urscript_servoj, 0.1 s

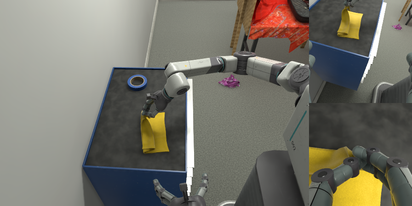R joints 45 57 -38 101 -130 67 -80, 634 -308 1055, 64 4 -77, 30 -93 20, 0, tips 0 2 143, 12 -3 144, -12 7 145. L joints 29 18 -4 133 80 -99 75, 468 95 1227, 18 -85 -50, -97 -23 6, 126, tips 0 75 145, 12 -74 147, -12 -74 147. Torso joints 346. Camera 481 412 1935, 10 -66 -74, -99 -9 -5
servoj([0.7822, 0.9904, -0.6613, 1.7631, -2.2725, 1.1764, -1.4022]) # right
rq_move(255) # right
set_thumb([0.000, 0.002, 0.143]) # right
set_index([0.012, -0.003, 0.144]) # right
set_middle([-0.012, 0.007, 0.145]) # right
servoj([0.5114, 0.3174, -0.0651, 2.3128, 1.4009, -1.7321, 1.3163]) # left
rq_move(0) # left
set_thumb([0.000, 0.075, 0.145]) # left
set_index([0.012, -0.074, 0.147]) # left
set_middle([-0.012, -0.074, 0.147]) # left
set_torso([0.346])

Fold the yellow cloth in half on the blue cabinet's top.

servoj([0.7958, 0.9758, -0.6637, 1.7139, -2.2355, 1.1463, -1.4838]) # right
set_thumb([0.000, 0.027, 0.124]) # right
set_index([0.012, -0.022, 0.132]) # right
set_middle([-0.012, -0.016, 0.133]) # right
servoj([0.5109, 0.3175, -0.0648, 2.3143, 1.4014, -1.7323, 1.3169]) # left
